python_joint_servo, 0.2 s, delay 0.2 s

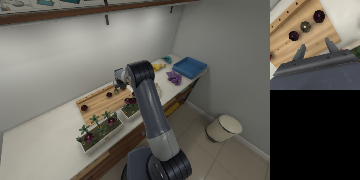R joints -19 54 64 -3 44 7, 655 200 138, 29 7 -95, 24 -97 1, 70. Torso joints 548. Base. Camera 21 145 774, 68 -8 -72, -11 -99 0
arm.servo_j([-0.335, 0.950, 1.120, -0.050, 0.766, 0.120])
arm.gripper.move(0.070)
torso.move(0.548)
base.move(0.000, 0.000, 0.000)

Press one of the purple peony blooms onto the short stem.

arm.servo_j([-0.269, 1.206, 0.744, -0.006, 0.881, 0.018])
